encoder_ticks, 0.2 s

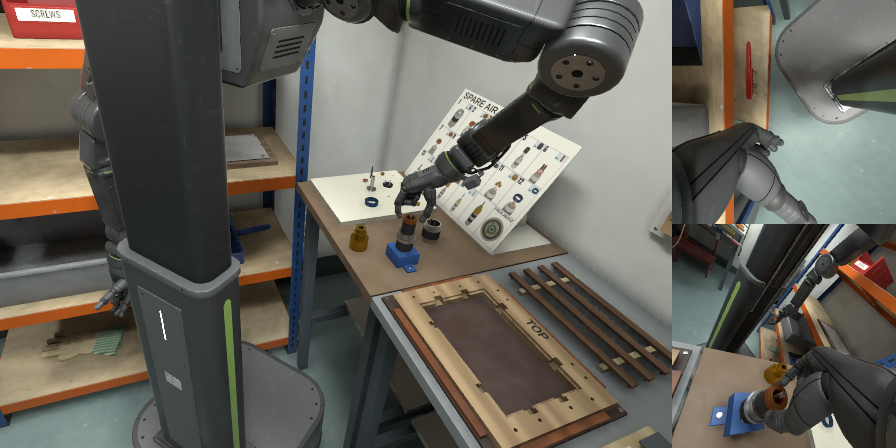R joints 36 86 -88 113 113 -44 -106, 231 -316 917, -1 0 -100, -29 96 0, 21, tips 12 16 105, 13 62 105, 6 36 58, -9 34 51, -18 34 46. L joints -25 9 -8 32 10 -25 10, -111 273 585, -81 -5 -58, -56 -18 81, 81, tips 13 10 103, 18 -89 104, 3 -90 105, -11 -90 102, -24 -88 86. Torso joints 886. Base. Camera -521 -512 1375, 75 37 -55, 49 -87 9
2463,3023,1049,3337,3336,1548,844,21,12,16,105,13,62,105,6,36,58,-9,34,51,-18,34,46,1764,2149,1961,2415,2156,1763,2165,81,13,10,103,18,-89,104,3,-90,105,-11,-90,102,-24,-88,86,886,0,0,2048

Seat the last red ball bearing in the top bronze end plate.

2463,3023,1049,3337,3336,1548,844,22,12,15,105,13,62,105,5,36,62,-9,34,54,-18,33,48,1764,2149,1961,2414,2156,1763,2165,81,13,10,103,18,-89,104,3,-90,105,-11,-90,102,-24,-88,86,886,0,0,2048
